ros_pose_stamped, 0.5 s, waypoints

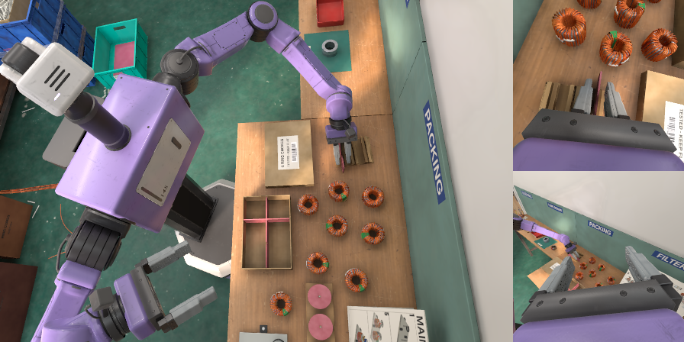R 377 -206 581, 58 76 -29, 81 -51 29, 94. L 532 280 53, 27 -58 -77, -91 -41 -1, 25. Base. Camera 582 -177 1165, -26 27 -92, 92 35 -16
right_pose: {position: {x: 0.3768, y: -0.2057, z: 0.5813}, orientation: {x: -0.657, y: -0.462, z: -0.568, w: 0.180}}
right_gripper: {position: 0.0940}
left_pose: {position: {x: 0.5321, y: 0.2797, z: 0.0530}, orientation: {x: 0.790, y: -0.510, z: 0.288, w: 0.182}}
left_gripper: {position: 0.0250}
base: {forward: 0.0000, left: 0.0000, turn_left: 0.000}

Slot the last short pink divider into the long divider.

right_pose: {position: {x: 0.3774, y: -0.2055, z: 0.5814}, orientation: {x: -0.657, y: -0.462, z: -0.568, w: 0.180}}
left_pose: {position: {x: 0.5319, y: 0.2797, z: 0.0529}, orientation: {x: 0.790, y: -0.508, z: 0.287, w: 0.187}}
left_gripper: {position: 0.0000}
base: {forward: 0.0000, left: 0.0000, turn_left: -0.001}
